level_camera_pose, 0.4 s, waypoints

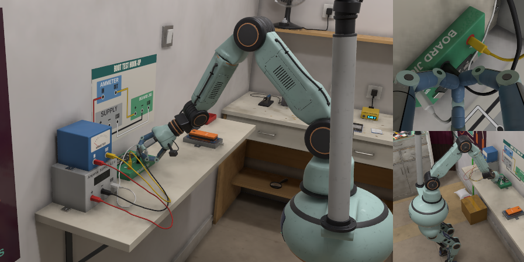R -162 584 1391, -76 64 -10, -64 -77 -5, 1, tips 0 -8 130, 9 3 134, -8 4 133. Base. Camera 644, 2 33 95, 100 -7 0
R460646598424564490436423495001t500500500i500500500m500500500 B500500500

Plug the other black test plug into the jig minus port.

R459645598424564490436423495000t500501500i490496493m508496494
